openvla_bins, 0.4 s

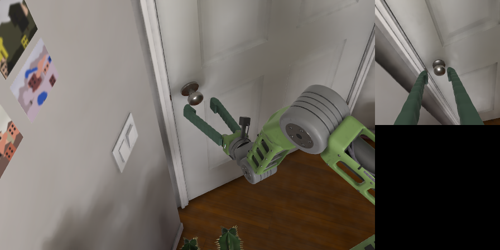R 46 -52 1615, -46 -51 73, 89 -25 38, 71. Camera 2297, -7 -51 -86

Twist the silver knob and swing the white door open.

122 118 144 128 128 128 129
